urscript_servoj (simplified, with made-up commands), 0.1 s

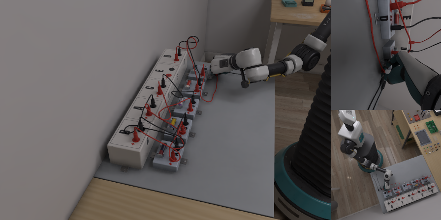R joints 28 5 75 -49 -84 15, 502 -421 837, -39 -59 -71, 83 -56 0, 0, tips 15 37 124, 18 58 127, 6 44 66, -10 41 58, -21 40 53. Torso joints 314. Base. Camera 1333 447 1576, -42 -66 -63, -84 55 -2
servoj([0.4915, 0.0858, 1.3095, -0.8583, -1.4676, 0.2632])
rq_move(255)
set_thumb([0.015, 0.037, 0.124])
set_index([0.018, 0.058, 0.127])
set_middle([0.006, 0.044, 0.066])
set_ring([-0.010, 0.041, 0.058])
set_little([-0.021, 0.040, 0.053])
set_torso([0.314])
set_base([0.000, 0.000, 0.0000])

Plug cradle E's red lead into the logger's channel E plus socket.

servoj([0.5219, 0.0792, 1.3783, -0.8347, -1.5271, 0.2051])
set_thumb([0.018, 0.051, 0.120])
set_index([0.019, 0.040, 0.120])
set_middle([0.006, 0.044, 0.063])
set_ring([-0.010, 0.041, 0.057])
set_little([-0.021, 0.041, 0.052])
set_base([0.000, 0.000, -0.0003])
